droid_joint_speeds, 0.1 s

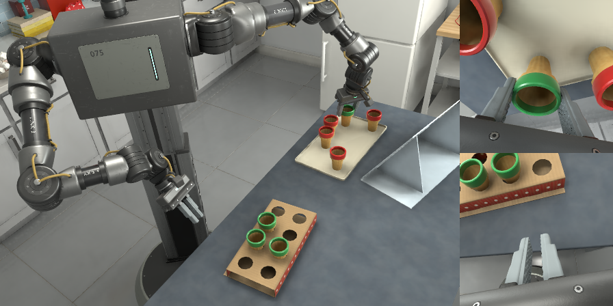R joints 59 1 -103 110 -48 -62 -62, 354 120 973, 38 49 -79, 79 -61 0, 13. L joints 92 118 -146 73 -52 4 58, -108 736 930, -29 -5 -96, 14 -99 0, 53. Torso joints 923. Base. Camera 1224 216 1905, -77 3 -63, 12 99 -11

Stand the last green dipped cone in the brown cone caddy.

[0.00, 0.01, 0.00, 0.01, 0.01, 0.00, -0.01, 0.88, -0.68, 0.17, 0.83, 0.43, -0.24, -0.02, 0.08, 0.52, 0.001, 0.000, 0.000, 0.00]
